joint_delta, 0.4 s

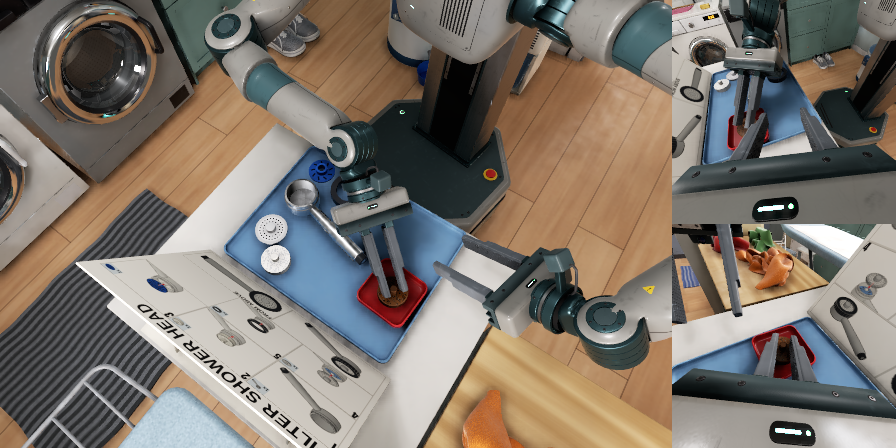R joints 81 1 -86 92 -131 46 40, 619 316 46, 37 74 -57, 89 -45 0, 21. L joints -45 113 29 94 -17 70 -100, 522 365 100, -6 -82 -57, -100 8 0, 60. Torso joints 532. Base. Camera 836 433 806, -28 -33 -90, -70 71 -4

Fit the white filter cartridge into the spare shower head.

R514510512516507517509500 L492507504499505494498500
